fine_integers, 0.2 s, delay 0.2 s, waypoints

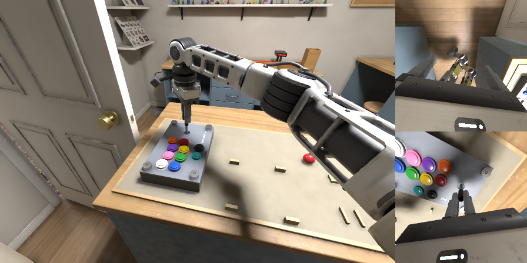R 592 -156 119, 0 0 -100, 100 7 0, 13. L 250 359 194, 0 0 -100, 71 -70 0, 110. Base. Camera 122 -29 417, 76 -27 -59, -34 -94 0
59175,-15645,11889,-21377,-23011,62,1260,25018,35923,19444,28965,12149,41,11000,0,0,0

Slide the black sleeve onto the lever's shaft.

59181,-15676,8066,-21381,-23004,27,900,25081,35839,19445,28965,12149,45,11000,-2,0,-6
